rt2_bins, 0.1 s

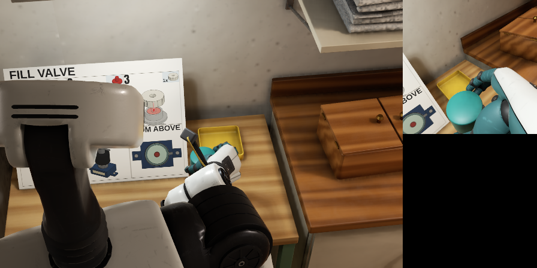R 451 -320 165, 67 22 -71, 31 -95 0, 68, tips 15 5 124, 23 88 125, 6 88 125, -10 40 66, -21 39 59. Base. Camera -419 7 1187, 66 -24 -71, -34 -94 0

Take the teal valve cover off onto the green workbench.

0 128 128 128 128 128 128 72 128 128 128 128 128 128 128 128 128 128 128 128 128 128 128 128 128 128
